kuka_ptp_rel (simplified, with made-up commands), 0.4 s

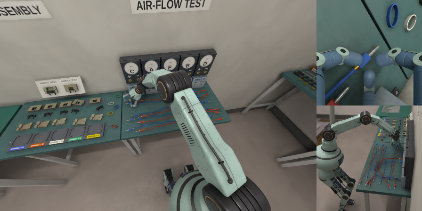R joints -16 56 66 -131 -46 135, 596 337 26, 5 62 -79, 88 34 32, 22, tips 0 -20 132, 16 9 131, -17 10 131. Torso joints 254. Base. Head -10 54. Camera 46 197 693, 58 -10 -81, -17 -98 0

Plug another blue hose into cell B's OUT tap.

PTP_REL {A1 0.05, A2 2.38, A3 -1.83, A4 0.21, A5 0.04, A6 -0.38}
GRIP(22.5)
SET_index({index_x 0.7, index_y 0.2, index_z 1.3})
SET_middle({middle_x -0.3, middle_y 0.0, middle_z 1.0})
